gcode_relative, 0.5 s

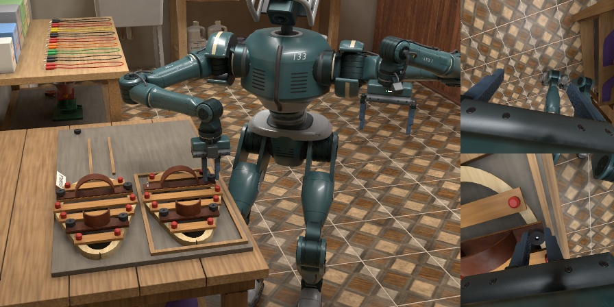R 385 -145 62, 0 1 -100, -44 90 1, 24. L 380 342 274, 0 0 -100, 0 -100 0, 110. Base. Camera 1920 356 855, -88 -25 -41, -28 96 0

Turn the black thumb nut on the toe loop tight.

T1 G91 G1 X0.6 Y0.4 Z-0.1 A-0.3 B0.8 C-64.1 S0.0
